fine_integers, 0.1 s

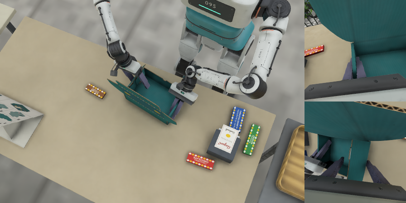R 470 -180 874, 2 34 -94, -5 -94 -34, 90. L 530 31 804, 76 -4 -65, -5 -100 0, 9. Base. Camera 912 286 2275, -26 -24 -94, -52 85 -7
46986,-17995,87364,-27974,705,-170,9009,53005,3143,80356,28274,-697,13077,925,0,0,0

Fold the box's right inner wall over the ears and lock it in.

47001,-19463,88271,-28140,721,-95,8995,53281,3473,79168,27875,-714,14042,663,2,-1,0
